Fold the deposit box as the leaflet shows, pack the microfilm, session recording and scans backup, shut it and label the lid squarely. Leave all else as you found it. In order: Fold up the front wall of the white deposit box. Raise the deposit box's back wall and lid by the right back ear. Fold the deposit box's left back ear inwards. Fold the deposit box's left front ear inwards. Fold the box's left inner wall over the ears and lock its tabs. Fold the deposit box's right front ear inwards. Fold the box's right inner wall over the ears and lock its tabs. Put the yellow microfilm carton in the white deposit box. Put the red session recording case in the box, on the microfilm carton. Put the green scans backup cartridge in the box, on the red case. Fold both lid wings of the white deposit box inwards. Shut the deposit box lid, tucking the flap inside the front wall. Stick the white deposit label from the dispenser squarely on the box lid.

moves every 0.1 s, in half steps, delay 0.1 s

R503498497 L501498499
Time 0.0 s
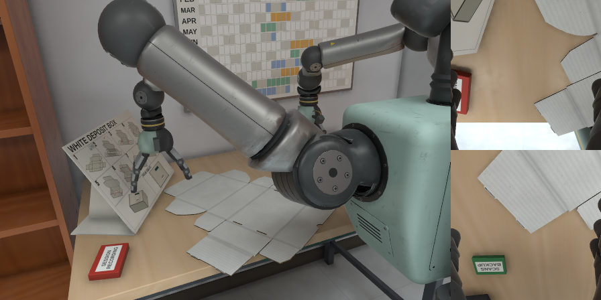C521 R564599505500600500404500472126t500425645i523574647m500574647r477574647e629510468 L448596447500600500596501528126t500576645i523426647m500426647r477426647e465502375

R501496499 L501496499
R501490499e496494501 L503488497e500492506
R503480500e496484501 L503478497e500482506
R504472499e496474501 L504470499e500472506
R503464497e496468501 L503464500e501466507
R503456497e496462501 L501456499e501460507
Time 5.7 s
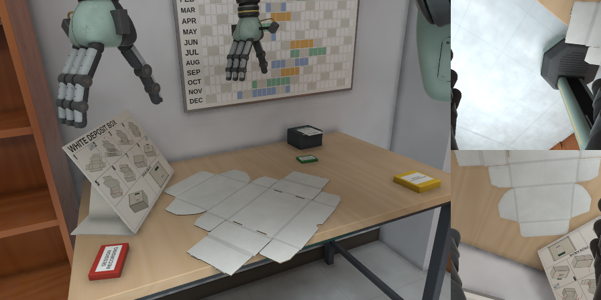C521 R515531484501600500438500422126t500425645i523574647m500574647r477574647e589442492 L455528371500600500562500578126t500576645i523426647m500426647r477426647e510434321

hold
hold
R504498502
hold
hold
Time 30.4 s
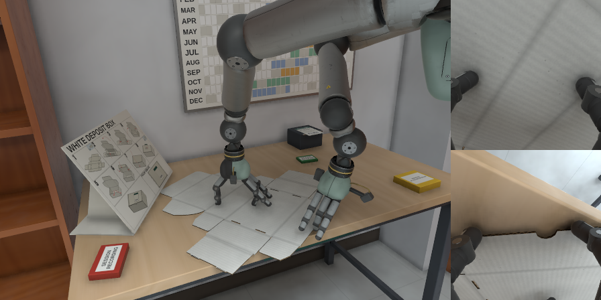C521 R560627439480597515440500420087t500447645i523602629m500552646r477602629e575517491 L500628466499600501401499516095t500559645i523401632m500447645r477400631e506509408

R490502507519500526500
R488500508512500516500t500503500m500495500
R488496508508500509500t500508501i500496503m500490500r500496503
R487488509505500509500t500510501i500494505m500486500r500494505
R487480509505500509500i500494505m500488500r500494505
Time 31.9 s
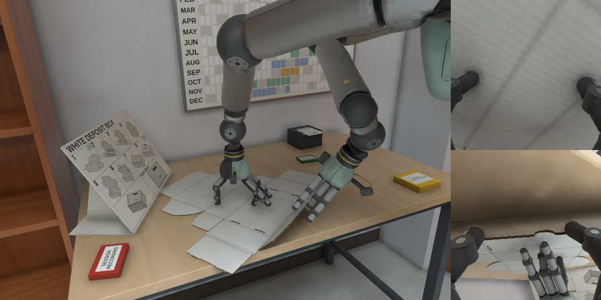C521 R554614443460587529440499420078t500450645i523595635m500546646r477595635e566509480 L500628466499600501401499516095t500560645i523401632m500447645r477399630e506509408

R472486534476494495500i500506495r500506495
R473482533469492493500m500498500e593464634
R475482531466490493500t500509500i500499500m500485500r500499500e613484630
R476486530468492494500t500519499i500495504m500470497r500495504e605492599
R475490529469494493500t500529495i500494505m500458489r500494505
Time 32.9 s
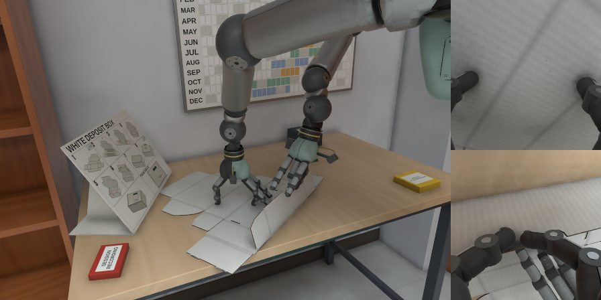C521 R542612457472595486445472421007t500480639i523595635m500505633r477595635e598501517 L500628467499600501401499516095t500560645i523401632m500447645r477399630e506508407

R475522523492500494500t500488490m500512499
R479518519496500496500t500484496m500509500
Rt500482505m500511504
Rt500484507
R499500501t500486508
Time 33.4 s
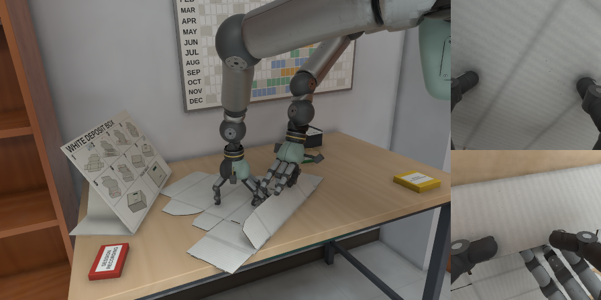C521 R537616461477595479444470423048t500464626i523602629m500530632r477602629e598503517 L500628467499600501401499516095t500560645i523401632m500447645r477399630e506508407

Rt500491505
Rt500495504
Rt500498503
Rt500500502
Rt500500502
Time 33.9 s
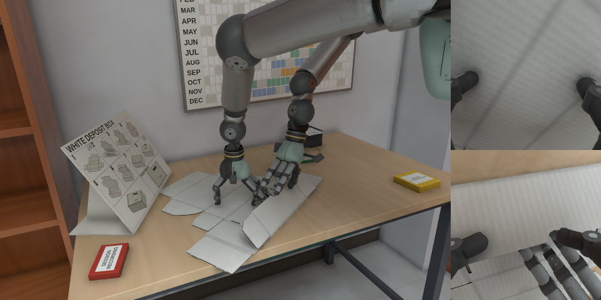C521 R537616461477595480444470423061t500456634i523602629m500535635r477602629e598503517 L500628467499600501401499516095t500560645i523401632m500447645r477399630e506508407

R499492501t500507496m500497496e499490501 Li500497497
R498464504t500509495m500495496e504470507 Lt500503500i500496497m500492502
R502444520500500500500 Lt500507500m500487501r500499499
R515446543502500496500m500496499 Lt500510500m500485501r500498499
R531466566505500490500t500503499 Lt500509500m500484501
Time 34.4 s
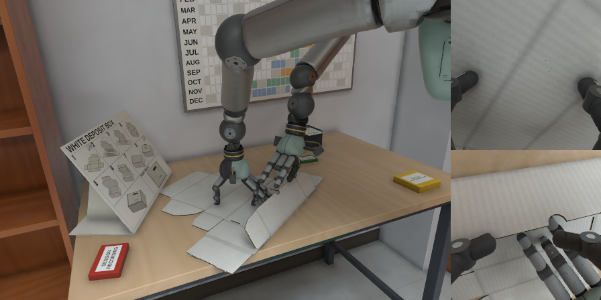C521 R537610464477595480444470423048t500465630i523602629m500531631r477602629e599497518 L500628467500600501401499516099t500562645i523399630m500446646r477399630e506508407

R543490585506500486500 Lt500507499m500482500
R538510598506500486500t500502501 L510518491t500503499m500480498
R517522601505500487500t500503501e529512511 L510506491t500499500m500479497
R490528599503500492500e503520500 L505488493500498508500t500499500m500487496
R465534592 L497472494501496507500t500497501m500494498
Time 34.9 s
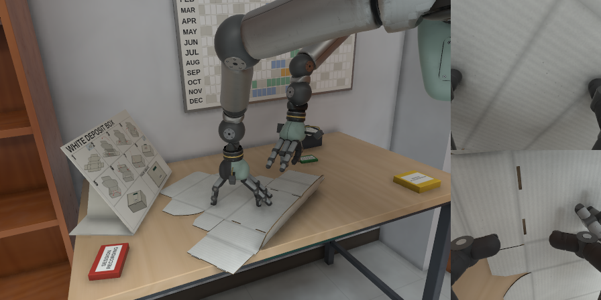C521 R545608487487598484442480421042t500469629i523602629m500528631r477602629e609493524 L500628466500600500401500517126t500572644i523397629m500427646r477397629e506508407

R444538584500500500500 L498466489501490504500m500504501
R434538576499500501500 L498472472501480501500m500509502
R444530560 L501480456500472500500m500509502
R469514528 L504492448500466500500t500501500
L507496445500464500500
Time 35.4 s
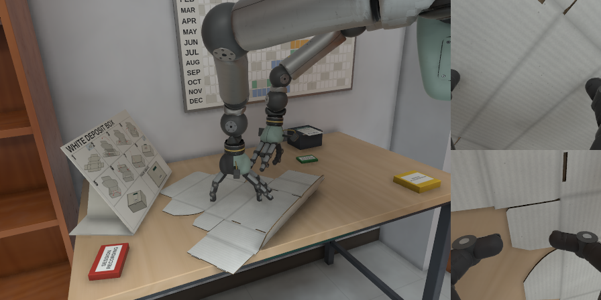C521 R531618509489598483441480422040t500470629i523602629m500528631r477602629e600501519 L500621461497600500400497503121t500569645i523397629m500430646r477397629e500503401

L508498447500464497500
L508500447499464499500
L507500445500464500500
L507500445500464500500e481502458
L504500445500464500500
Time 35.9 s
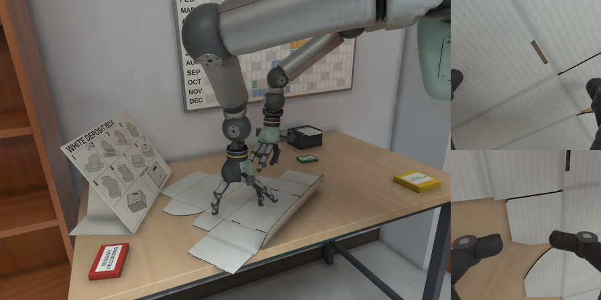C521 R530618510488598484441480422040t500470629i523602629m500528631r477602629e600501518 L501621447497600500405497469121t500570645i523397629m500431646r477397629e493504388

L505502449500466500500
L506508462499474499500
L505514473499484499500
L503520486500492500500
L502524496
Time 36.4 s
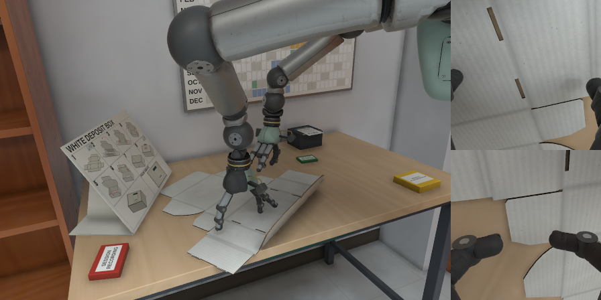C521 R530618510488598484441480422040t500470629i523602629m500528631r477602629e600501518 L502623436498600499416497445121t500570645i523397629m500431646r477397629e489506379

L501522499
L501520499
L501518499
L501518499
L501524499m500502501
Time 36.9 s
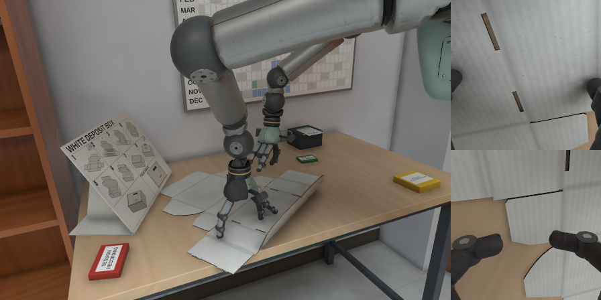C521 R530618510488598484441480422040t500470629i523602629m500528631r477602629e600501518 L502628435498600499417498444122t500570645i523397629m500431646r477397629e490510379

L501528499t500499500
hold
Lm500502502
Lm500503502
R499500501 Lt500498501
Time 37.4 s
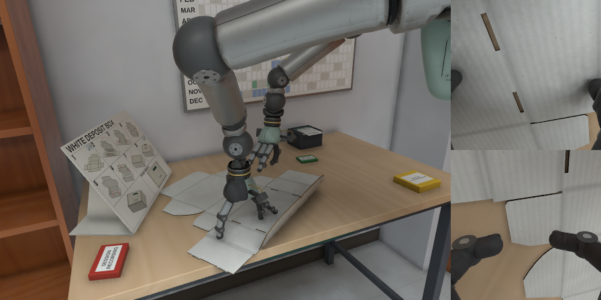C521 R531618509488598484441480422040t500470629i523602629m500528631r477602629e599502518 L502628435499600500417499444122t500571644i523397629m500431645r477397629e490510378

hold
Lt500497501
R500500503 Lm500504502
Lm500504503
hold
Lt500497502
Lt500497502m500505503
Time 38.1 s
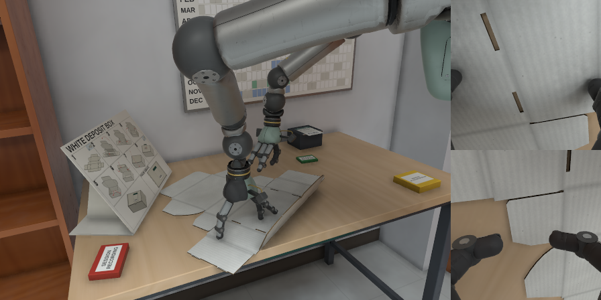C521 R531618510488598484441480422040t500470629i523602629m500528631r477602629e599502518 L502628435499600500417499444122t500571644i523397629m500431646r477397629e490510378

R499504501 Lt500496502
R493532504509500495500
R486564505516498488500 Lm500505502
R486566499515498489500 Li500501501
R490546495509500495500 Lt500493502i500504503m500511503r500504503
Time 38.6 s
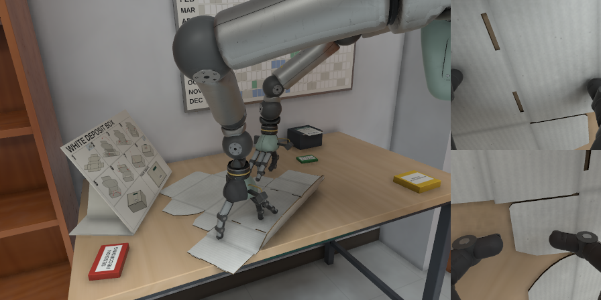C521 R529627511493599490441488420040t500470629i523602629m500528631r477602629e593506513 L502628435499600500417500444122t500571645i523397629m500431647r477397629e490510378

R499524499 Lt500489503i500506505m500517504r500506505
R500508500500500500500 Li500506505r500506505
Li500506505m500516504r500506505
Lt500490502i500506505m500514503r500506505
Lt500491502i500507505m500513503r500507505
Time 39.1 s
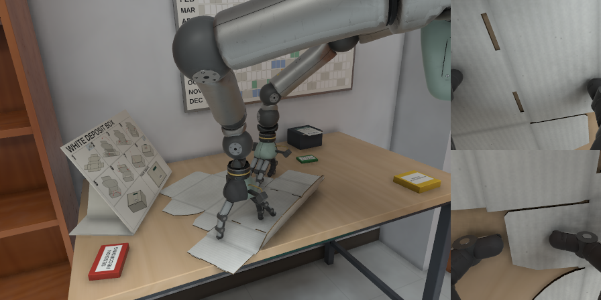C521 R528631510494600493441491420040t500471628i523602629m500528631r477602629e589511508 L502628435499600500417499444122t500571645i523405635m500431647r477405635e490510378

R500504500t500499501 Lt500492502i500507504m500512503r500507504
R500508500 Lt500493502i500504503m500510503
Lt500495502i500503502m500508503r500503502
R500508500 Lt500496501i500501500m500506502
Li500496497m500505502r500498499
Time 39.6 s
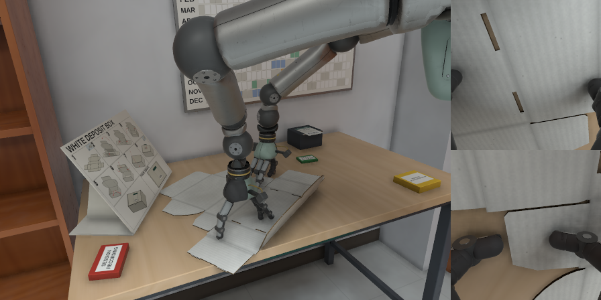C521 R528631510495600493441491420039t500471628i523602629m500528630r477602629e589511508 L502628435499600500417499444122t500571644i523412641m500431646r477412640e490510379

Lt500496501i500495496r500496497
Rt500498502 Lt500495502m500507503r500495496
R496508496 Lr500497498
R492506488
R488506484t500499503
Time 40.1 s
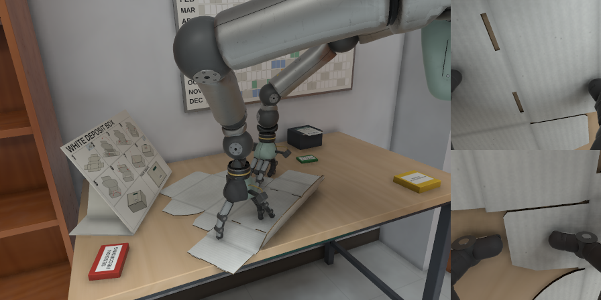C521 R528631510495600493441492420040t500470628i523602629m500527630r477602629e589511508 L502628435499600500417499444123t500571644i523408637m500431646r477408637e490510379

R488506484496500501500 Lt500494502i500501501m500508503r500501501
R492498488487500509500 Lr500502501
R498488491475498517500 Lt500496501m500506502r500501501
R499482496471498521500t500503501 Li500499500m500505502r500499499
R499478496474500519500 Lt500497501i500497498m500504502r500497498
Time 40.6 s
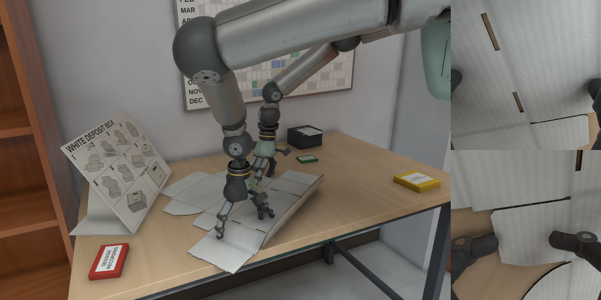C521 R526629508488598483442479421044t500466631i523602629m500528631r477602629e592511511 L502628435499600500417499444122t500571644i523409638m500431645r477409638e490510379

R496474493482500513500t500506499 Li500497497r500496497
R492470488490500507500t500507498 Lt500497501i500496497m500503502r500495497
R484462477t500508497 Li500496497r500496497
R475454466497500503500t500502498m500499500 Li500496497r500497497
R469454455494498503500t500504498i500499500m500496499r500499500 Lt500498501r500497498
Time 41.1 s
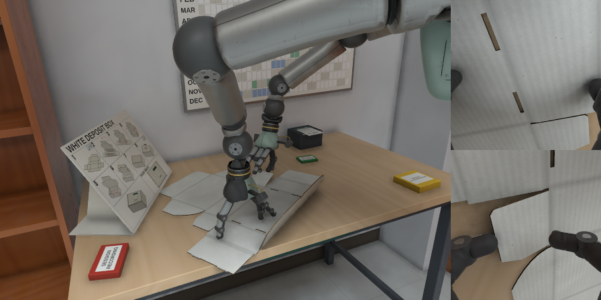C521 R526621507480594474443467425045t500465631i523602629m500528631r477602629e600509517 L502628435499600500417499444122t500571644i523403634m500431645r477404634e490510378

R465466450490498501500i500496503m500494498r500496503 Li500498498
R467482449489500500500i500495504r500495504 Li500498498m500502501r500498498
R470496449490500498500t500506500i500497503m500495499r500497503 Lr500499499
R478510458492498494500t500505501i500496503m500495499r500496503
R483520467495498491500t500503502i500495504m500494499r500495504
